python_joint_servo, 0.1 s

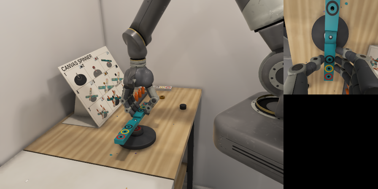R joints -16 25 -3 117 -7 43 -34, 523 119 97, 1 2 -100, 84 54 2, 27, tips 0 -29 175, 30 21 178, 0 21 178, -30 20 178. Torso joints 758. Base. Camera -157 606 508, 74 -55 -39, -61 -79 -6
arm.servo_j([-0.281, 0.437, -0.049, 2.040, -0.126, 0.757, -0.591])
arm.gripper.move(0.027)
arm.move_thumb(0.000, -0.029, 0.175)
arm.move_index(0.030, 0.021, 0.178)
arm.move_middle(0.000, 0.021, 0.178)
arm.move_ring(-0.030, 0.020, 0.178)
torso.move(0.758)
base.move(0.000, 0.000, 0.000)

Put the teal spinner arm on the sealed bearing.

arm.servo_j([-0.283, 0.441, -0.048, 2.040, -0.123, 0.750, -0.588])
arm.gripper.move(0.012)
arm.move_thumb(0.000, -0.011, 0.170)
arm.move_index(0.030, 0.011, 0.175)
arm.move_middle(0.000, 0.012, 0.175)
arm.move_ring(-0.030, 0.010, 0.175)
